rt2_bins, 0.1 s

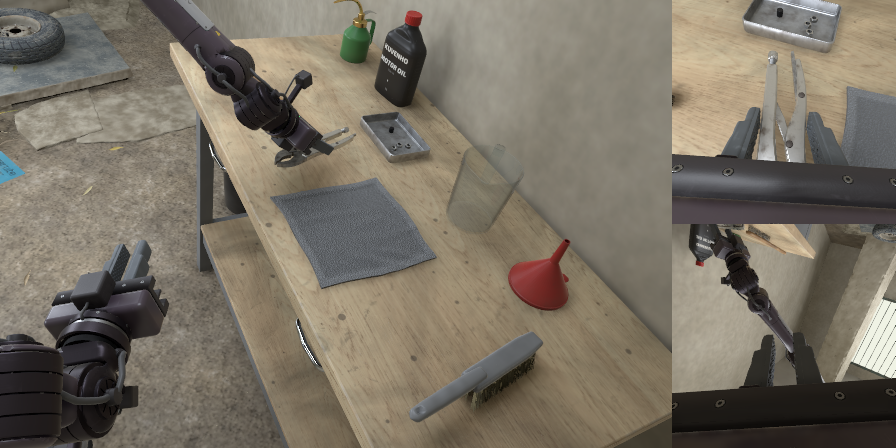R 466 88 1073, -34 93 -11, -86 -36 -37, 17. L 526 633 925, 41 67 -62, 85 -52 0, 46. Camera 770 -289 1600, -13 72 -68, 93 33 17

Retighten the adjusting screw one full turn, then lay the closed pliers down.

0 128 128 128 128 128 128 215 128 129 121 128 127 129 163
